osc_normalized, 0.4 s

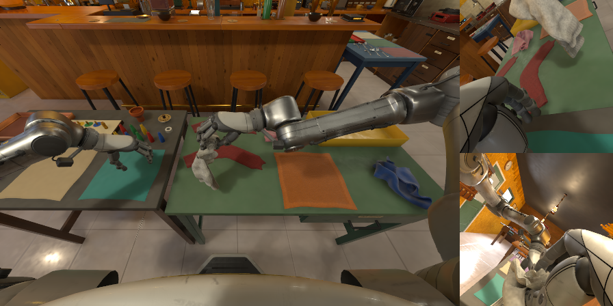R 441 68 1059, -6 63 -77, -8 77 64, 6, tips 17 43 133, 25 63 135, 6 66 135, -11 61 131. L 461 343 940, 0 0 -100, -50 87 0, 69, tips 12 -8 134, 25 -94 135, 7 -93 135, -11 -94 131. Base. Head 0 50. Camera 130 3 1398, 64 0 -77, 0 -100 0

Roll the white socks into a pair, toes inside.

[-0.003, -0.121, -0.198, -0.115, -0.012, 0.004, 1.00, 0.000, 0.000, 0.000, 0.000, 0.000, 0.000, 0.000, 0.000, 0.000, 0.000, 0.000, 0.000, 0.000, 0.000, 0.000, 0.000, 0.000, 0.000, -0.34, 0.000, 0.000, 0.000, 0.000, 0.000, 0.000, 0.000, 0.000, 0.000, 0.000, 0.000, 0.000, 0.000, 0.000, 0.000, 0.000, 0.000]
